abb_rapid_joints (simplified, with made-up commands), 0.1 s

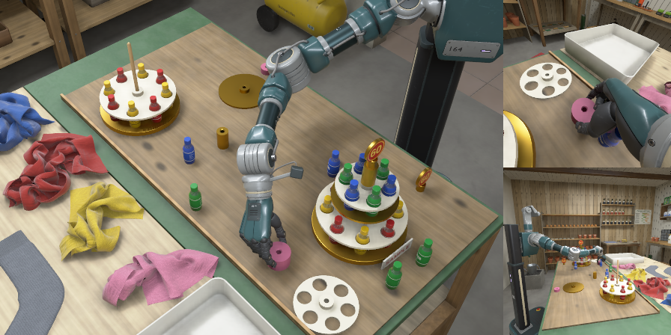R joints 47 58 -39 62 -98 50 -167, 658 -438 44, 12 41 -91, 96 -28 0, 31, tips 15 14 124, 15 77 125, 6 43 72, -9 41 64, -21 39 58. Torso joints 618. Base. Camera 1447 -408 1193, -67 -7 -74, -11 99 0
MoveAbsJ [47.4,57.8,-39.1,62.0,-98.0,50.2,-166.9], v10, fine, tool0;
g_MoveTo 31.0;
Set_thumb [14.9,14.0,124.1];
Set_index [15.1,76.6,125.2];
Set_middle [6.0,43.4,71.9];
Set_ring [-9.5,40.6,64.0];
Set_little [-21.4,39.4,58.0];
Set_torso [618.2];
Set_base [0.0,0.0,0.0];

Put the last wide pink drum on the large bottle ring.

MoveAbsJ [48.5,58.5,-39.1,62.9,-98.2,51.4,-165.9], v60, fine, tool0;
g_MoveTo 15.8;
Set_thumb [15.9,30.0,122.1];
Set_index [16.1,61.6,123.2];
Set_middle [6.0,43.4,68.9];
Set_ring [-9.5,40.6,61.0];
Set_little [-20.3,39.4,56.0];
